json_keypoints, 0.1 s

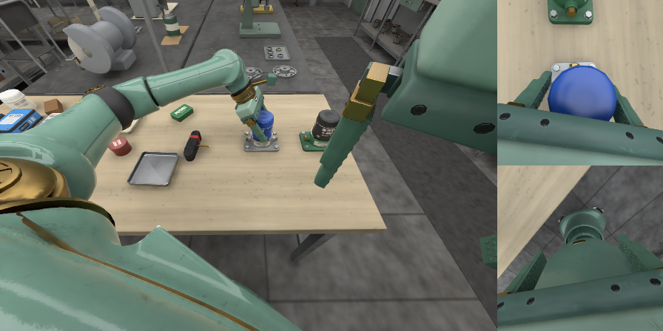R 283 -34 335, 0 0 -100, 0 -100 0, 110. L 581 223 68, 16 -50 -85, -95 -30 0, 83. Base. Camera 173 39 461, 51 31 -80, 52 -85 0
{"right": {"points": [283.6, -33.7, 455.2, 283.3, 31.5, 335.3, 283.2, -98.5, 335.1]}, "left": {"points": [561.2, 283.6, 170.4, 531.6, 207.7, 68.2, 630.0, 238.9, 68.7]}, "base": [0.0, 0.0, 0.000]}

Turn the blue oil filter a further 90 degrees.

{"right": {"points": [283.7, -33.7, 455.1, 283.5, 31.4, 335.2, 283.4, -98.6, 335.1]}, "left": {"points": [559.9, 290.1, 161.3, 533.1, 204.8, 66.1, 631.5, 236.1, 66.3]}}
